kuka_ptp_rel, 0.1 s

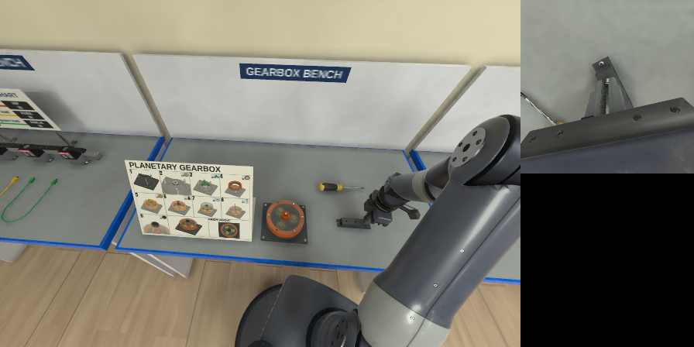R joints 1 46 97 0 36 -106, 480 -6 52, 1 0 -100, -97 -26 -1, 8. Torso joints 534. Base. Camera 6 190 751, 53 30 -80, 49 -87 0

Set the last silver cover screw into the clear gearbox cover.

PTP_REL {A1 -0.37, A2 -1.82, A3 0.42, A4 -0.02, A5 1.45, A6 -0.61}
GRIP(0.3)
